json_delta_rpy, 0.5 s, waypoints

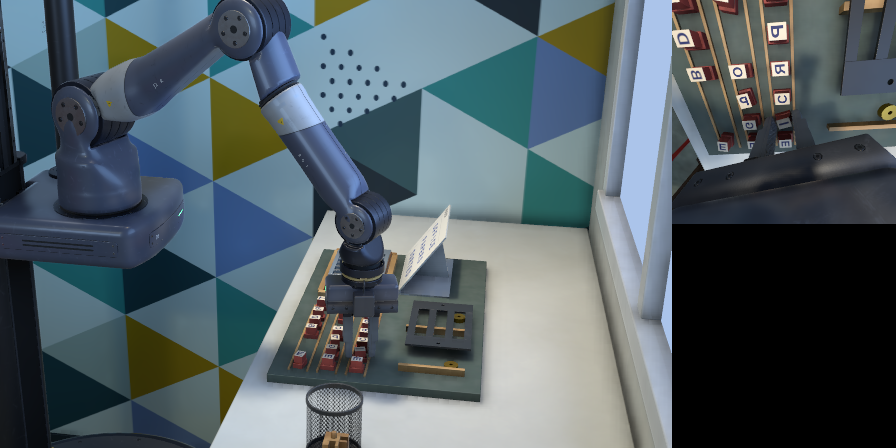R 552 -162 37, 0 1 -100, 97 24 0, 25. Base. Camera 736 -1555 785, -15 92 -36, 99 17 2

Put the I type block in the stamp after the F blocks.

{"arm": {"position": {"x": 0.1, "y": 0.0, "z": 0.0}, "rotation": {"roll": -0.1, "pitch": 0.0, "yaw": -0.8}, "grip": 0.10}, "base": {"forward": 0.2, "left": 0.4, "turn_left": 0.0}}
